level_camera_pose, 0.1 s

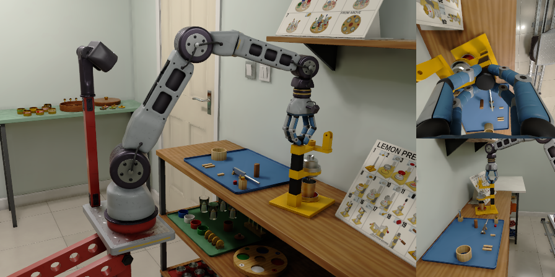R 317 371 1354, 0 100 0, -92 0 -40, 10, tips 19 -14 145, 18 12 145, -18 13 145, -18 -13 145. Base. Camera 1449, 0 26 96, 100 -1 0
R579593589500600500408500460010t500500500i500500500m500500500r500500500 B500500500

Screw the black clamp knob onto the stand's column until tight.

R579592588500600500410500457011t500499500i500501500m500501500r500499500
